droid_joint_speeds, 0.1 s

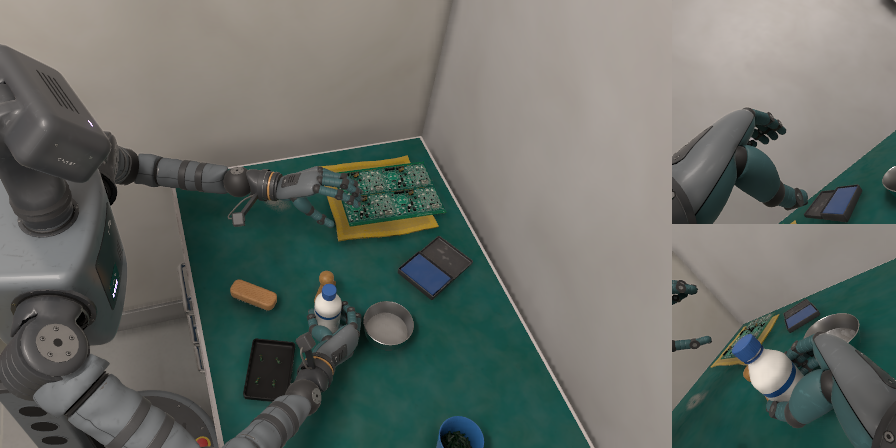R joints 54 31 -93 75 20 16 117, 474 62 61, -19 92 -34, 98 20 1, 42, tips 15 17 124, 21 73 125, 4 75 125, -13 76 121, -28 71 109. L joints -7 42 -4 113 139 0 -97, 508 216 186, 82 -27 -50, -48 15 -86, 80, tips 15 1 124, 21 -94 125, 4 -94 125, -12 -95 122, -27 -92 108. Torso joints 741. Camera 355 -599 1143, 11 63 -77, 99 -10 7

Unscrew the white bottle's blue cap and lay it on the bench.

[0.00, 0.00, 0.00, 0.00, 0.00, 0.00, 0.00, 0.71, 0.000, 0.000, 0.000, 0.000, 0.000, 0.000, 0.000, 0.000, 0.000, 0.000, 0.000, 0.000, 0.000, 0.000, 0.000, 1.02, 1.01, -1.00, -0.05, 0.33, -0.32, 0.60, 0.16, 0.000, 0.000, 0.000, 0.000, 0.000, 0.000, 0.000, 0.000, 0.000, 0.000, 0.000, 0.000, 0.000, 0.000, 0.000, 0.000]
